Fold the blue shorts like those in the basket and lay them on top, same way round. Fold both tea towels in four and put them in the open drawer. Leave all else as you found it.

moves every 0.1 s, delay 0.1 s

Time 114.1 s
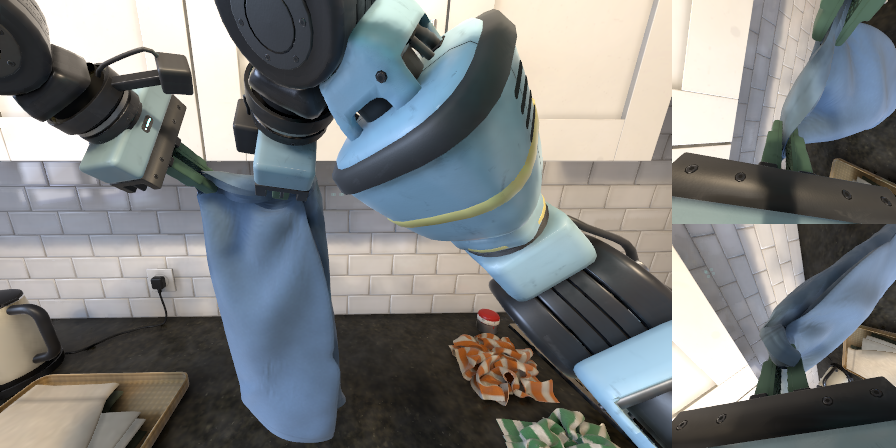C515 R483510333475556579497581442009e553531299 L456510341528557577497581442007e383525276 E500515

hold
hold
hold
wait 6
R504509500505499501500 L504509500504498500500
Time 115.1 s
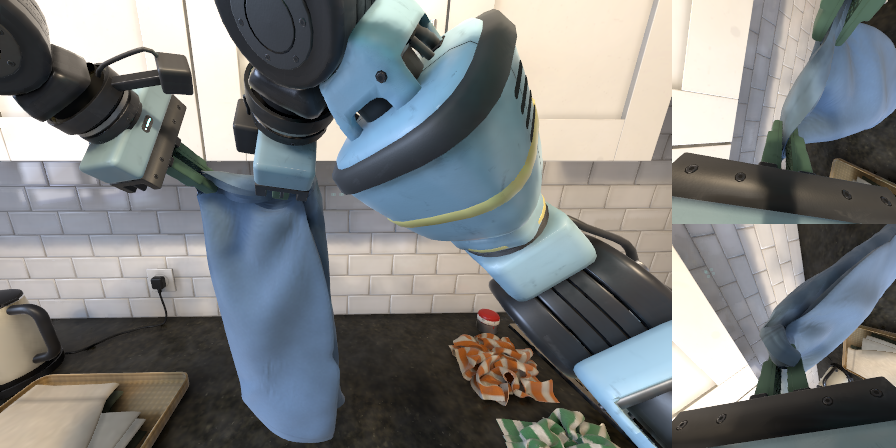C515 R483510333475556579497581442009e553531299 L456510341528557577497581442007e383525276 E500515

R508518501509497501500 L508519500508495500500
R511522504510497501500 L511522501510494499500
R511519505510497501500 L511519500510494499500
R510518506510496501500 L510519500510495499500
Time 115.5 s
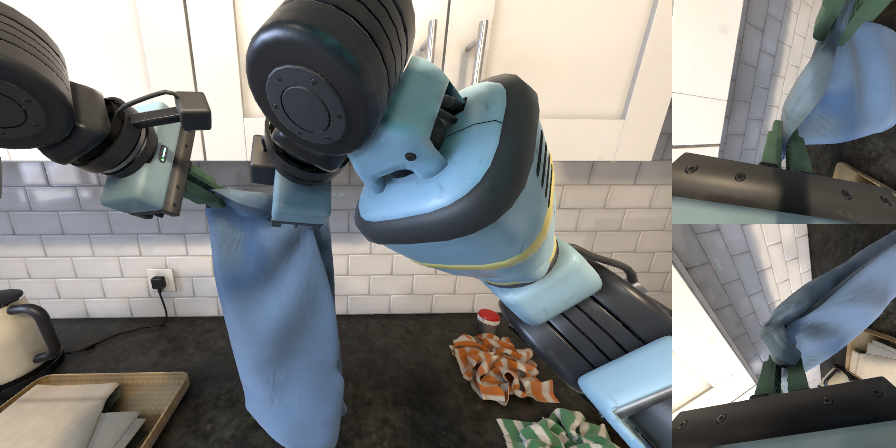C515 R487517333471546584498588452009e561542302 L459517341523547585502587451007e382529277 E500515

R510517507510496501500 L510517501510495499500
R511515509510496501500 L510516503510494499500
R511514511510497501500e527521500 L510514503510494500500
R512512512510497501500 L510512503510495500500
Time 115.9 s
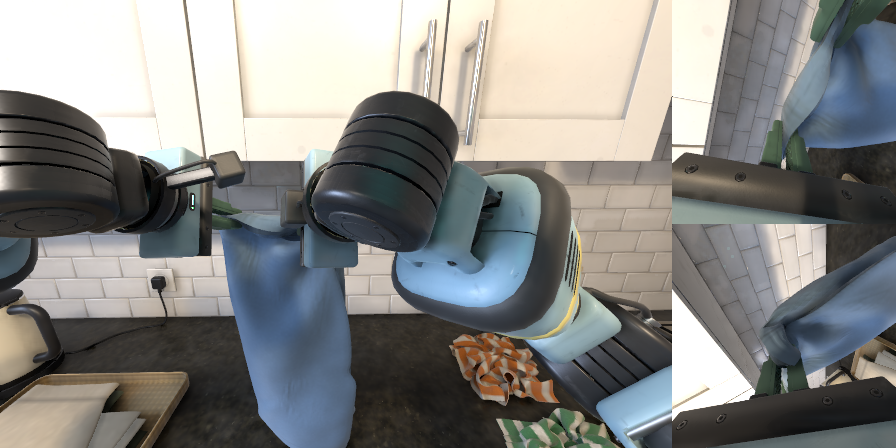C515 R491524337466533588500594465009e572552303 L463525342516534593506593465007e384533280 E500515

R512509512510496501500 L510508503510495499500
R512506512511496501500 L510506503510494499500
R512504513510497501500 L511504504509494499500e515499512
R513502516507498501500 L512502508507497499500e514497509
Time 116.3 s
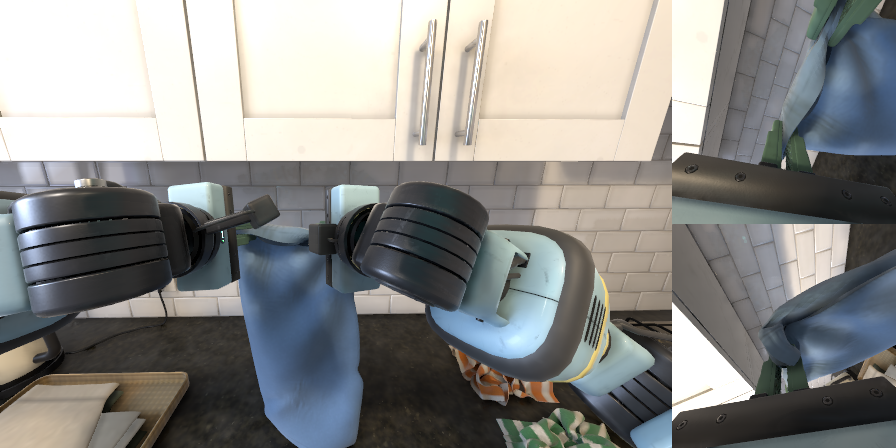C515 R497528342461519590500598479009e583561301 L468528343508520598510597479007e389534285 E500515

R515501518505499501500 L513501512505499500500e513500509
R516499522504500501500 L514501518503500500500
R517501526503500500500 L516502525503500500500
R518501530503500500500e515505495 L518502530503500500500
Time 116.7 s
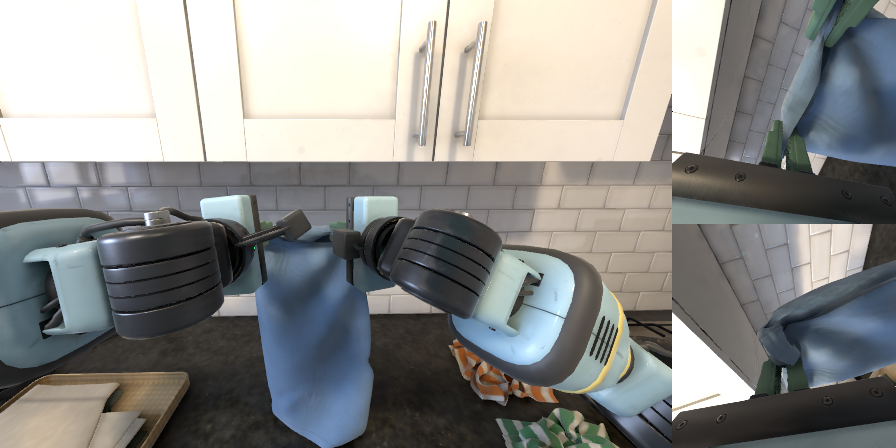C515 R503529351460513591500599486009e590565299 L474529350506514599511598486007e396535290 E500515

R518500532504500500500e514504495 L519500532503500500500
R518499531504500500500e511504496 L518500533503500500500
R517499530503500500500e509504496 L517499533503500500500
R515501529503500500500e506504497 L515500532503500500500
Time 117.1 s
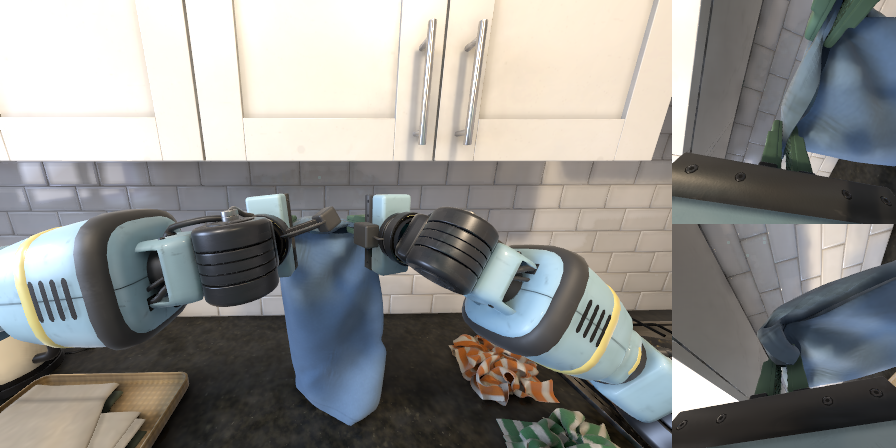C515 R511529364460509591500599490009e595566297 L482529364506510599511599490007e405536295 E500515

R513500528504500501500e504503498 L514499529504501500500
R512501527 L512500527502501501500
R511500526501500502500 L511499526501500502500
R511500526501500502500 L511498526
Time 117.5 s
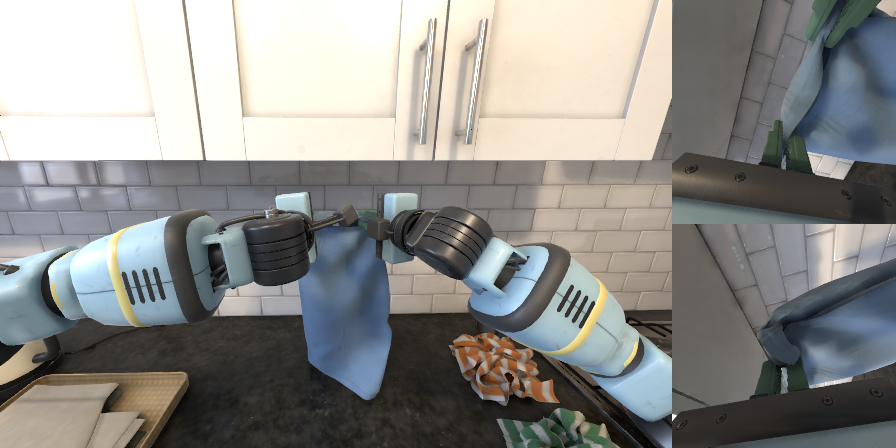C515 R517529377460506591500600493009e596567296 L487529377506507600510599493007e413537299 E500515

R511502527501500502500 L512500527501500502500e520498505
R511501528501500503500 L511499528
R510500527 L511498527500500502500
R510501526500500502500e495494502 L510499526500500502500
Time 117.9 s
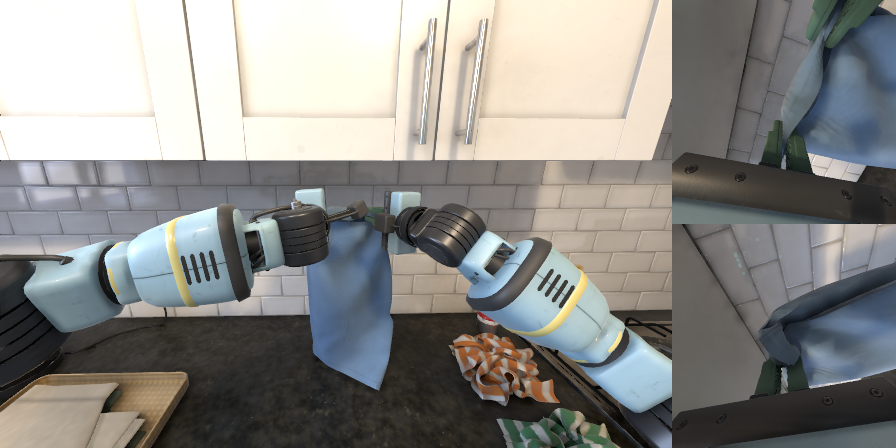C515 R522530389459505591496600493009e594567297 L492529389505507600507600493007e423537301 E500515

R510501525500501502500e495493502 L510499525501500502500
R509501523501501502500 L509499523501501502500
R507503521501500502500 L508501521500501502500
R506500518501500503500 L506499517500500502500
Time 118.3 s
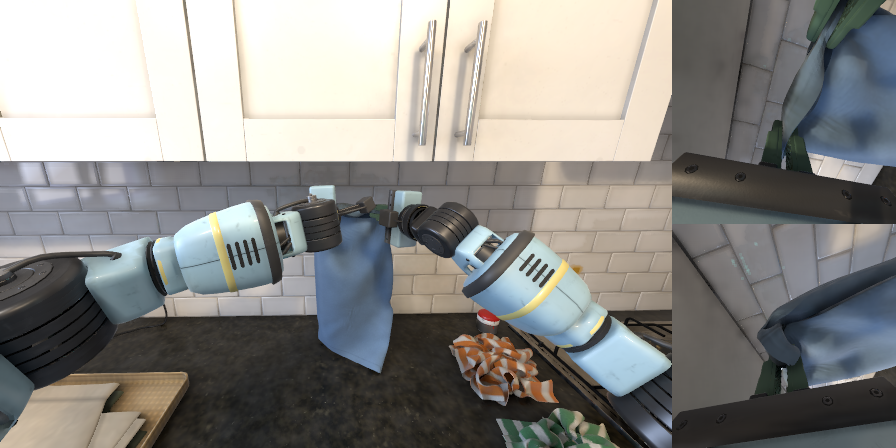C515 R526531400460504591493600493009e592565298 L497529400506507600504600493007e432538302 E500515

R506500514 L506499513501500502500
R504501510501500502500 L504499509501500502500
R501502506500500502500 L502499506500500502500
R499503503499500502500 L500499503499500502500
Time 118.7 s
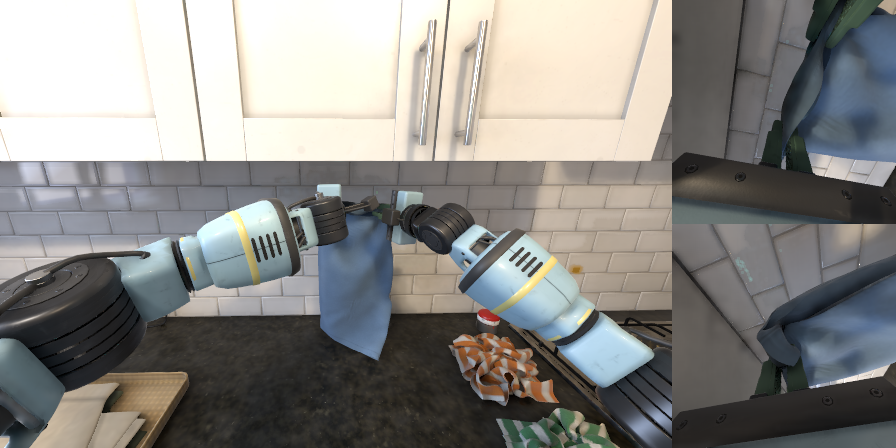C515 R528531406459502591490599494009e590565299 L499529406505507600501600493007e438538302 E500515

R497503501498500501500 L497501501
R495504500498500501500 L494501501499500501500
R492503500498500501500 L491502501498499501500
R488504501498500501500 L488503500498499501500
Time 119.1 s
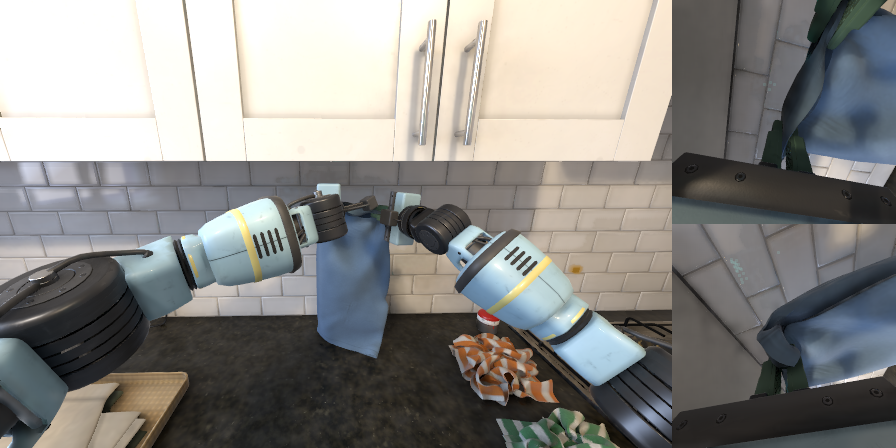C515 R526533406459504591489599490009e588565300 L497529407505509599499600491007e437538302 E500515

R486504500498499501500 L486503500498500501500
R484505499 L484504500498500501500
R482504498498500501500e490499503 L482504498498500501500
R480505497e488499504 L480505497498500501500
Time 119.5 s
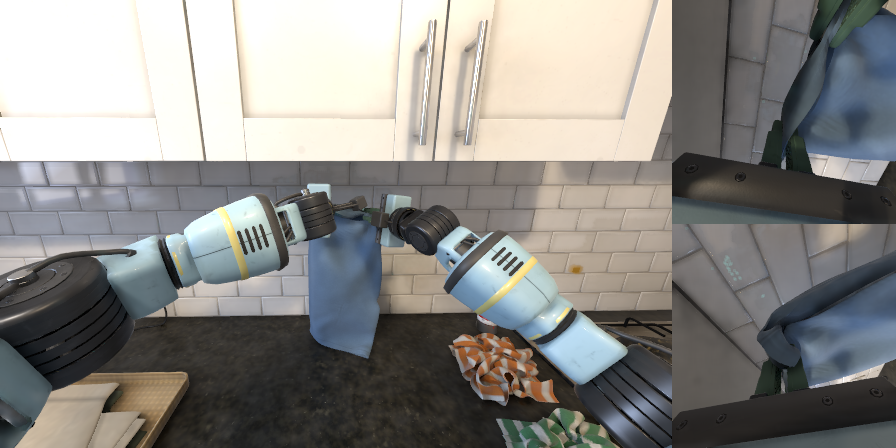C515 R520535406458507591488598487009e584565301 L491531407504513599498599487007e430538302 E500515

R478504496498500501500 L478505496498500501500
R476505494498500501500 L477505494498500501500
R478505493498500501500 L478505493498499501500e478497495
R486503495 L486503495
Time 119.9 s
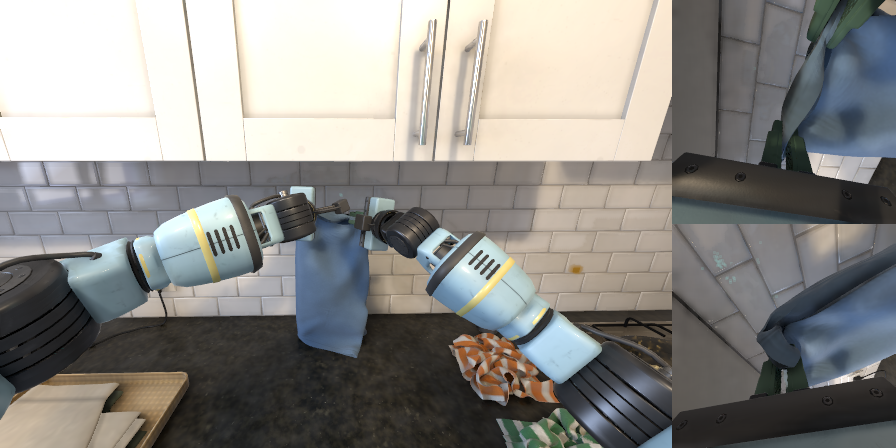C515 R510537404458509590487598484009e578566302 L481533405504516599497599484007e421538301 E500515

hold
hold
hold
hold
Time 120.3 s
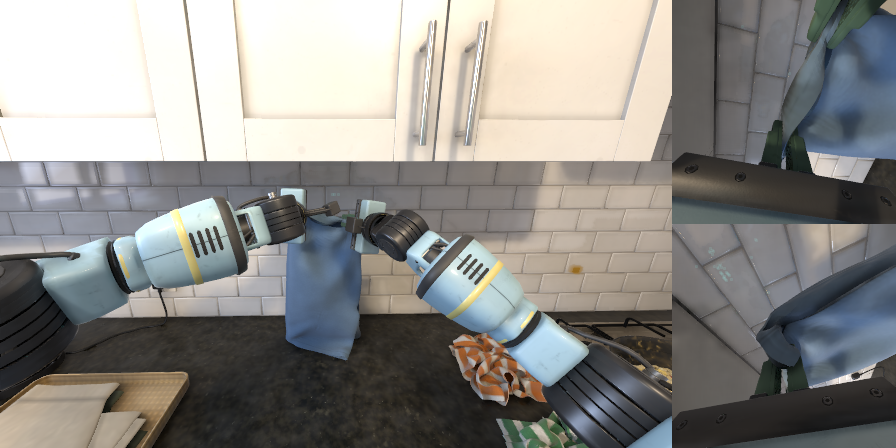C515 R508538404458510590486598483009e577566302 L479534404503517598496599483007e419538301 E500515

L499499500500500500500
R499499499
R499498499500500501500
hold
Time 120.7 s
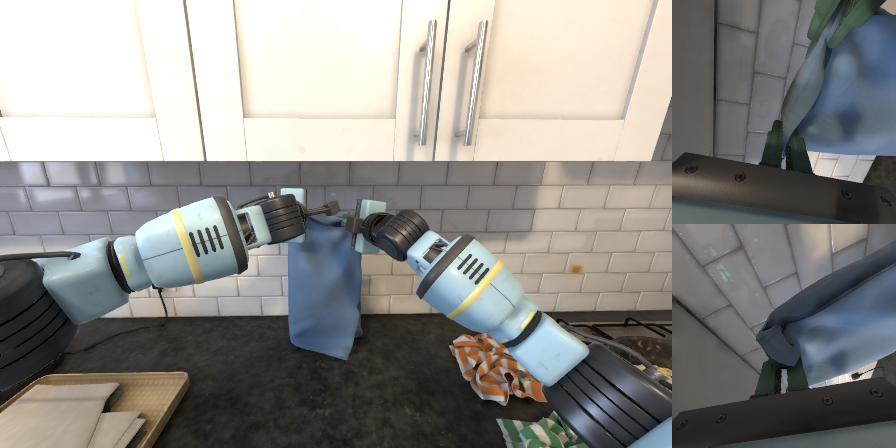C515 R508538404458510590486598483009e577566302 L479534404503517598497598483007e419538301 E500515

R500499500
hold
hold
hold
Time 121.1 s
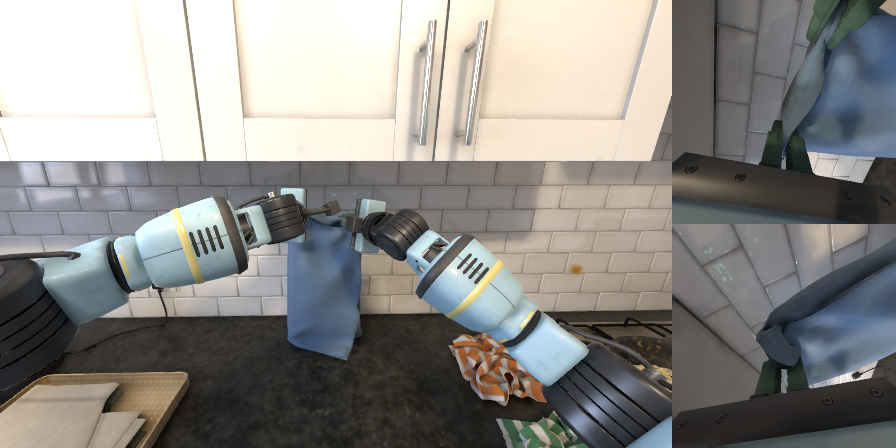C515 R508538404458510590486597483009e577566302 L479534404503517598497598483007e419538301 E500515

hold
hold
hold
hold
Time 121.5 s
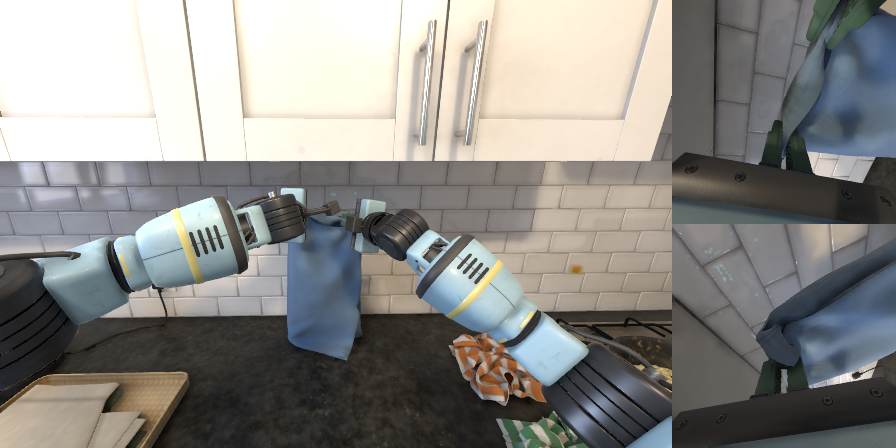C515 R508538404458510590486598483009e577566302 L479534404503517598497598483007e419538301 E500515

hold
hold
hold
hold
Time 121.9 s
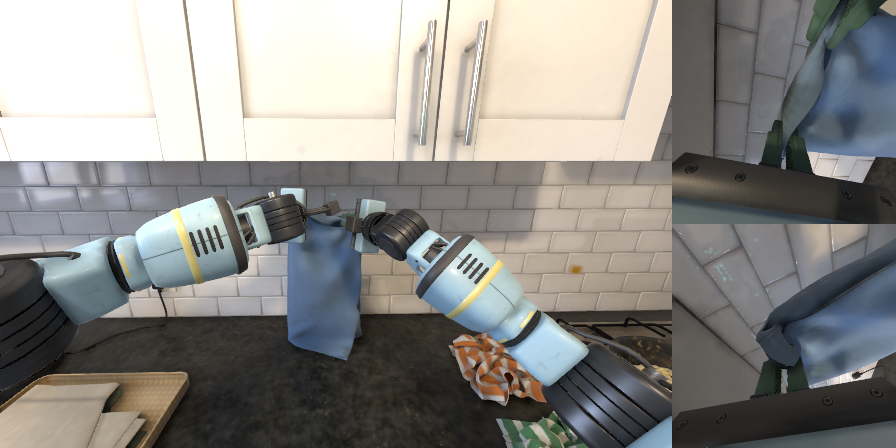C515 R508538404458510590486598483009e577566302 L479534404503517598497598483007e419538301 E500515

hold
hold
hold
hold
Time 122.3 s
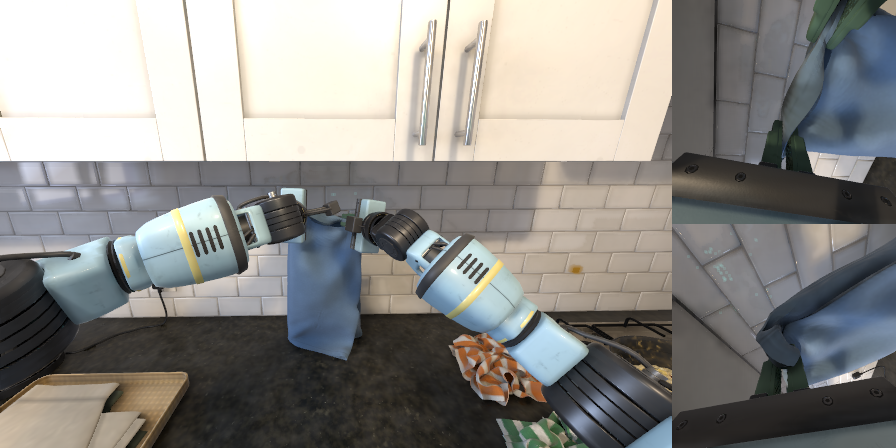C515 R508538404458510590486598483009e577566302 L479534404503517598497598483007e419538301 E500515

hold
hold
hold
R501494510502500499500 L500496509501501499500
R501489519503500498500 L500492519503501498500
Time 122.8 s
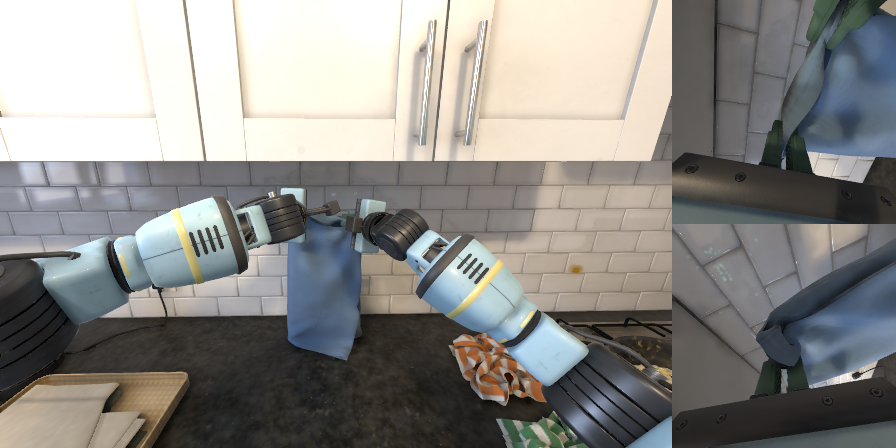C515 R508538404458510590486598483009e576565303 L479534404504517598497599483007e420538301 E500515

R500487519503500497500 L500491520504500497500
R500488515504501497500 L501492515504500497500
R501489510504501497500 L500492510504501497500
R501491507504500497500 L500493506504501497500
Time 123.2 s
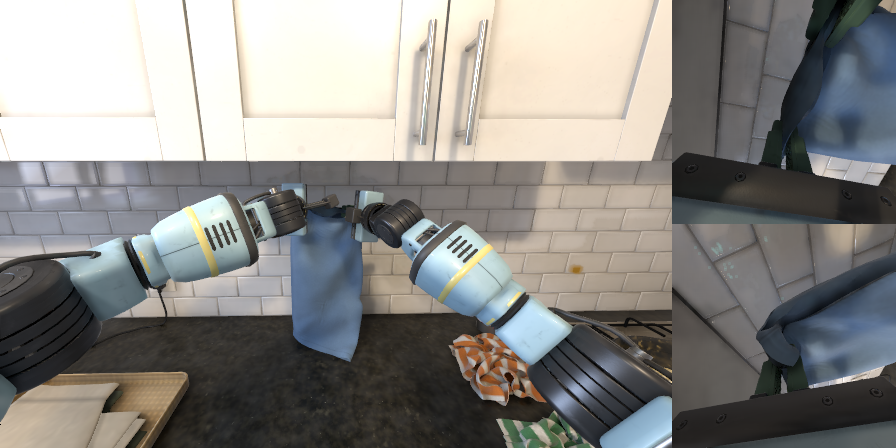C515 R508532412459507591491599488009e570559303 L479530412505512599501599488007e426539302 E500515

R500493505504500497500 L500495504503500497500
R499496502504500498500 L501497502503500498500
R500498497 L500498497
R501499491500500500500 L500499490
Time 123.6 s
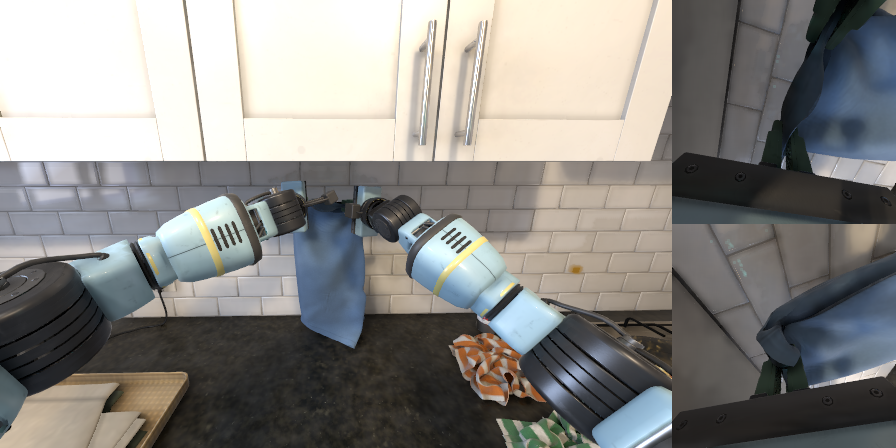C515 R508530413459504591495600493009e570558304 L479529414506508600505600492007e426540302 E500515

R500499483e515506499 L500499483500500500500
R500501477499500501500e519509498 L499500477499500500500
R500502473 L500501473
R500500471 L500500471499500501500e481494494
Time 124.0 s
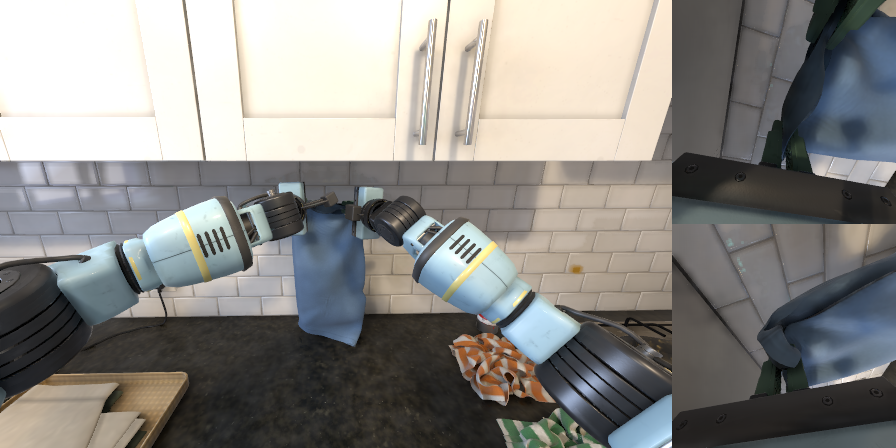C515 R508530405460506591494599491009e577562303 L479529405506509599505600491007e418540301 E500515

R500501471499500501500 L500501472e483494494
R500502472498500501500 L500501473499500501500e485495494
R500504475496499500500 L500504475496500500500
R500508477494499500500 L500507477493499500500
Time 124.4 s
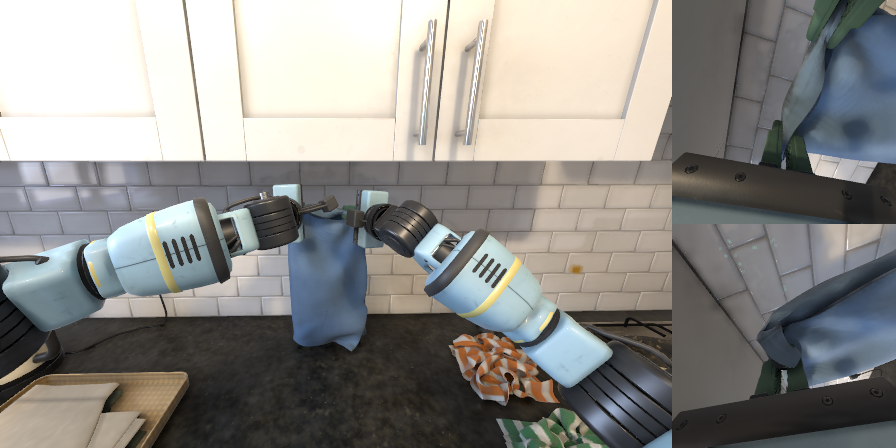C515 R508532393459507591493599489009e583566301 L479530393506511599503599489007e411537298 E500515

R500513478492499500500 L500512478491499500500
R500515478492498500500 L500515478491500500500
R500518478492498500500e512503497 L499518478492500500500
R500521477491499500500 L500522478492499500500
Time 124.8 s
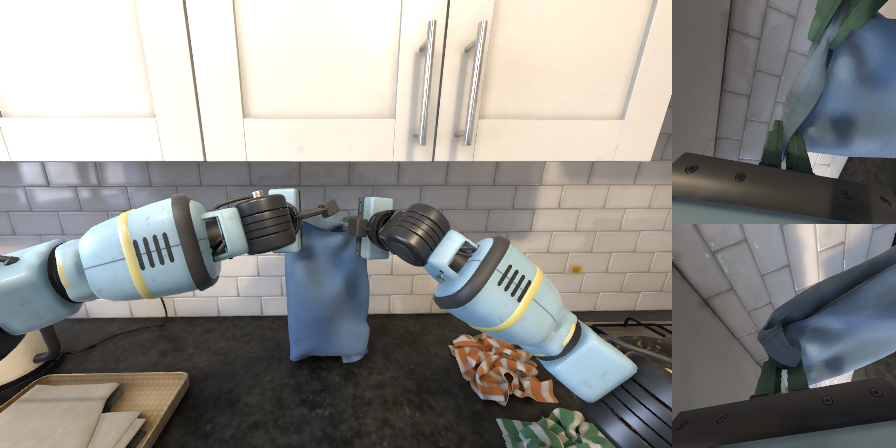C515 R508537383457518589493597477009e588568299 L479535384505523597504597477007e408537297 E500515

R500523477491499499500 L500524477492499499500
R500523477492498500500 L500524477491499499500e493501497
R500525478492499500500 L500526477491500500500
R500525477491499500500 L500526477492500500500
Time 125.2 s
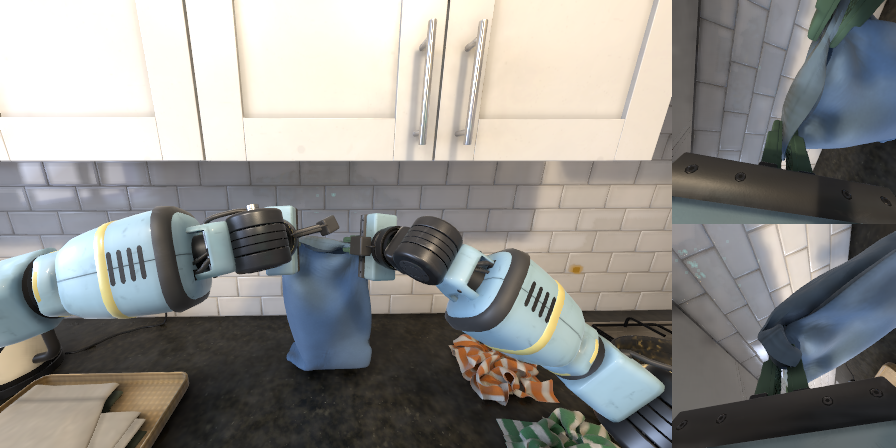C515 R508547373456529585494594465009e592572297 L479545374504535594505593465007e405538296 E500515

R500526477491498499500 L499527477491499500500
R500523477491498499500 L500525477491499500500
R500523476491499500500e508505496 L501523477491500500500
R500522476491499500500 L500523476491500500500
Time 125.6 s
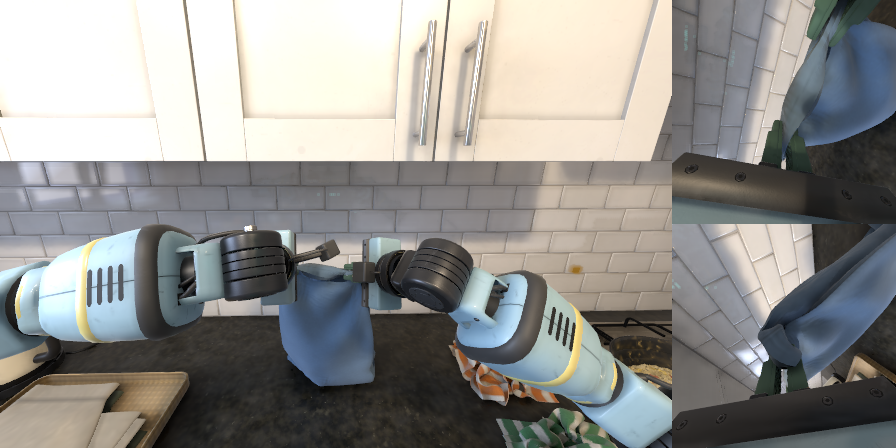C515 R508558363454540579495588453009e595576295 L479557363504546588505588453006e403541296 E500515

R500523476492499499500 L499524475491500500500
R500522475492499499500 L500524476491500499500e495503498
R501523475491499499500 L500524476491501499500
R501523475491499499500 L500524475491501500500
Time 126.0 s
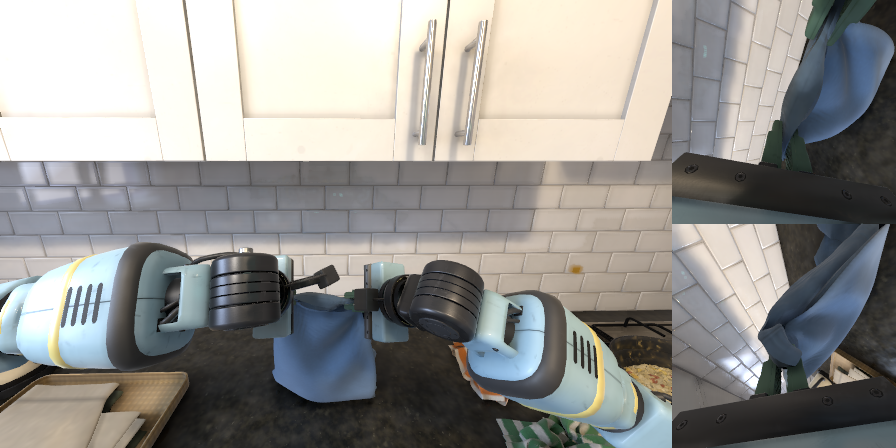C515 R508568353454549574497582443009e598580293 L479567353505557582506581442006e400544295 E500515

R500525476491499499500 L500527475491500500500
R500524476491499499500 L500526476491500500500
R500524475491499499500e505507496 L500526475491501500500
R500524474491500500500 L500526474491501500500
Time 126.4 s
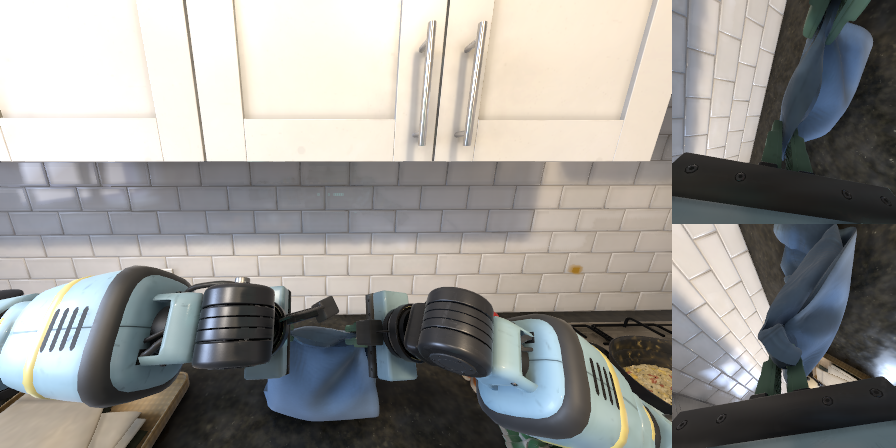C515 R508579342453559566499574432009e600584291 L479578342505568574505573432006e399548295 E500515

R500525474492499500500 L500526475492500500500
R500523476492499499500 L500524477492500500500
R500514486 L499516485e498503499
R500505495 L499506495498500500500
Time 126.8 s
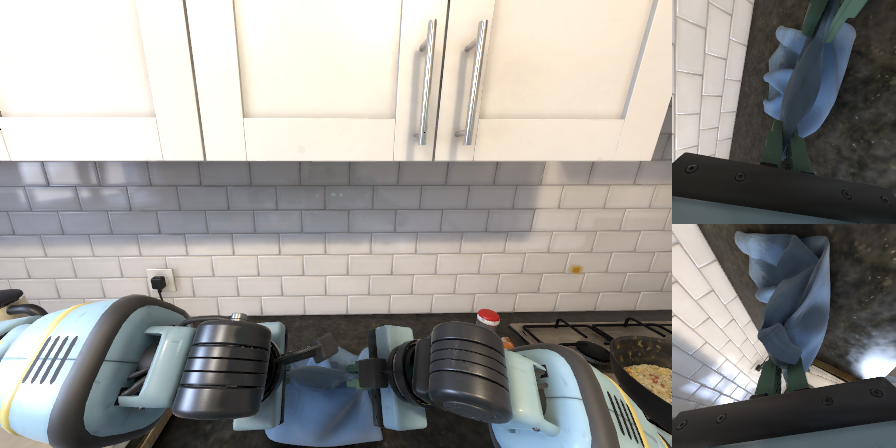C515 R508589331453567558499565424008e601588288 L479589332506576565505565424006e398551295 E500515

R500500499499500500500
hold
R500499501 L501499500499500500500
hold
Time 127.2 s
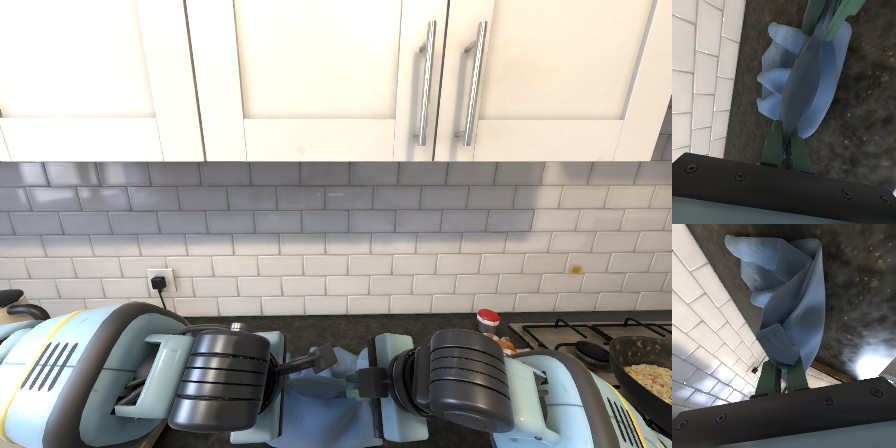C515 R508590331453567557499564424008e601588288 L478590331506576565505564424006e398551295 E500515

hold
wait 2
R501500500
R501501500
hold
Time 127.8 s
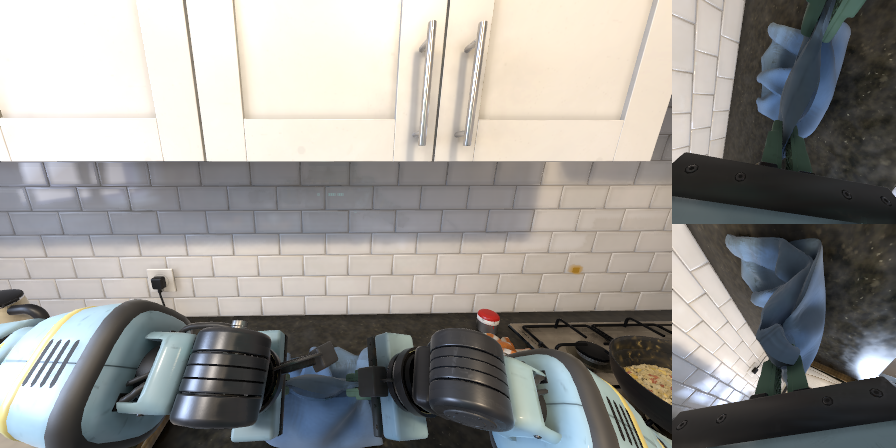C515 R508590331453567557499565424008e601588288 L479590331506576564505564423006e399551295 E500515

R500500500
hold
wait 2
R500512488497499499500 L499512488497501500500
R500523477494499499500 L499524477494502501500
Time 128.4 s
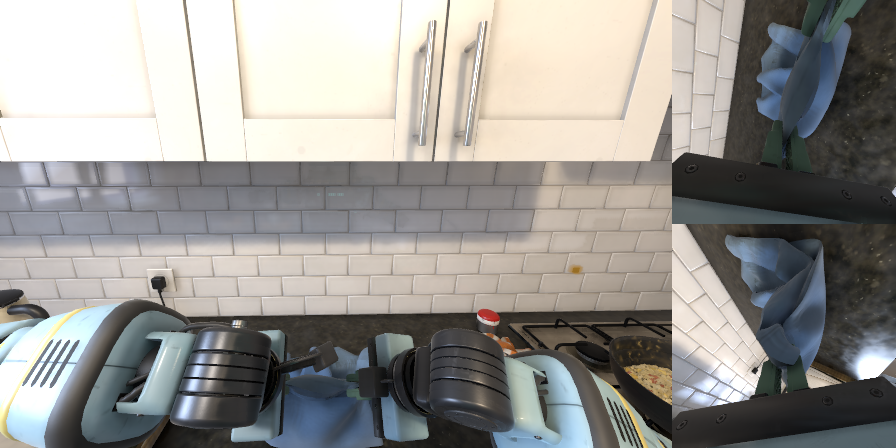C515 R508592329453568556500563423008e601589288 L479592330506577563505563422006e398552295 E500515

R500528473492499499500 L499529473493502501500
R500526474492498499500 L500527474493501501500
R500526476493498498500e498522489 L500526477493501501500
R500525478493498498500e498522489 L500525478492502501500
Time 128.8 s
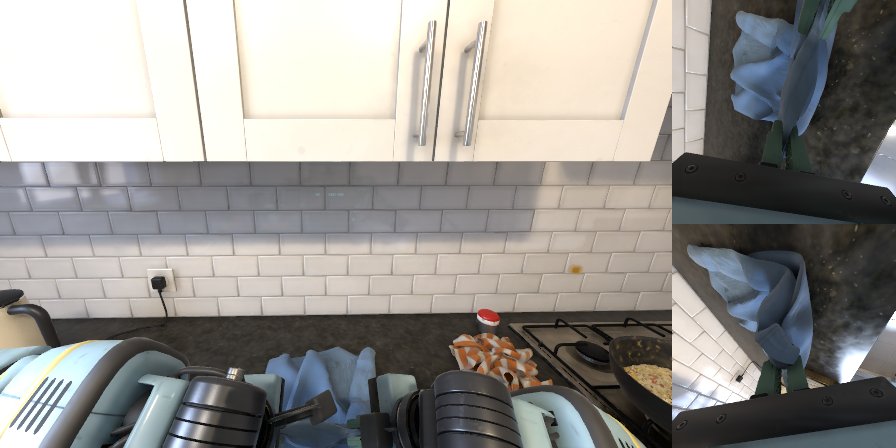C515 R508604318453575547503555416008e602597283 L478604319506583555502555416006e398558296 E500515

R500524480492499499500 L500524480492502501500
R501522482493499499500e499517489 L500523482493501501500
R500522483493498499500e497521487 L500522483493501501500
R500521485494498499500e498517488 L500521484493500501500
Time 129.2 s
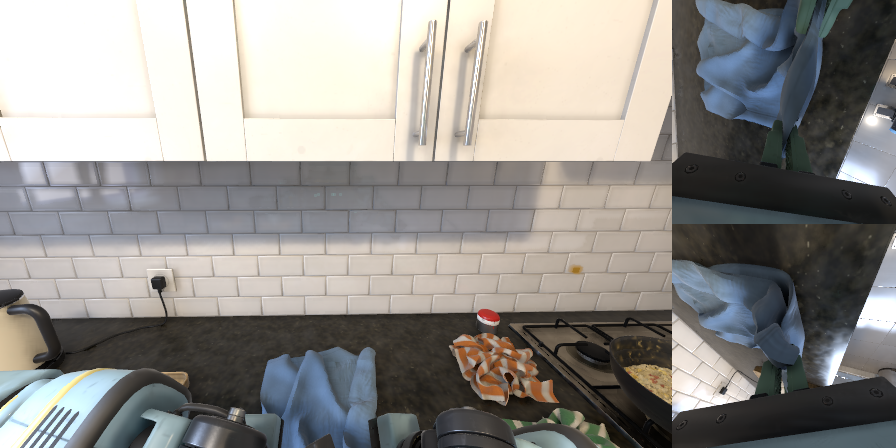C515 R507614310453580538506545411008e601605278 L478614310506589545499546411006e399563296 E500515

R500519486494499499500 L500520486494500500500
R500519487494499499500 L500520487494500500500
R500519488494498499500 L499519488494500500500
R500518489494498499500 L500518489494500500500
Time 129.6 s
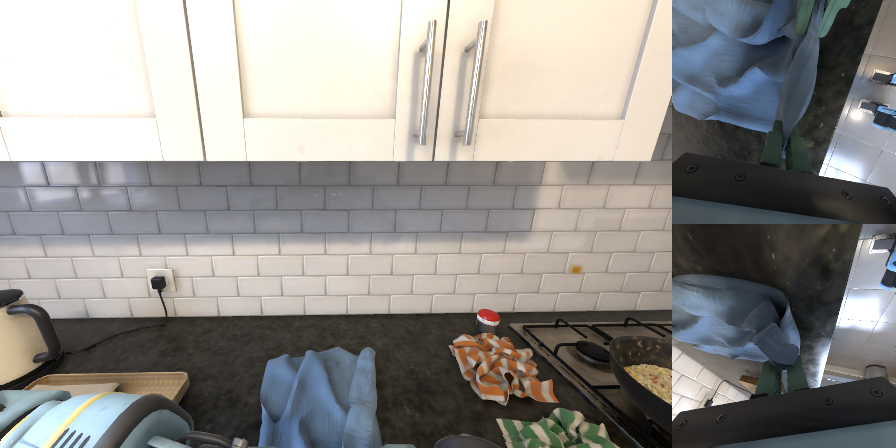C515 R507622304454583530508537408008e601609274 L478622305506593537499538407006e399569295 E500515

R500517491494498500500 L500517491494500500500e500506499
R500515492494498500500 L500515492495500500500
R501509495 L500509495497500500500
hold
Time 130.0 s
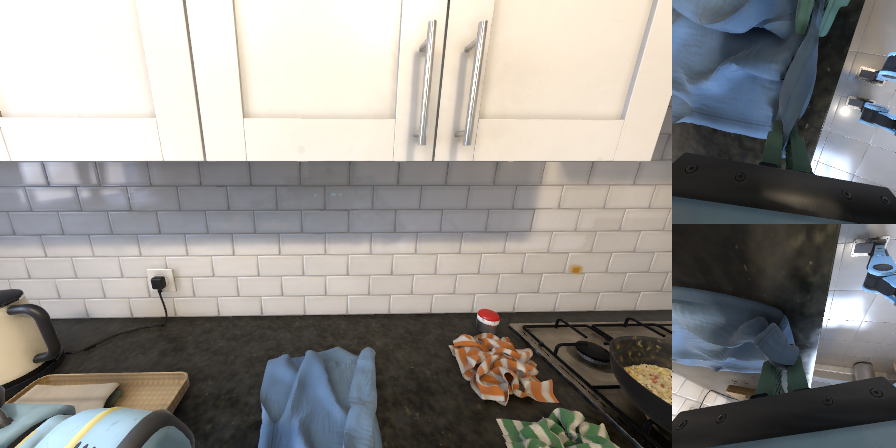C515 R507628301453585522510530405008e602611272 L478629301506595531499531405006e399571295 E500515

hold
hold
R499501498500500500510 L500500498500500500507
R498500495500500500519 L500500495500500500521
R499499493 L500499494
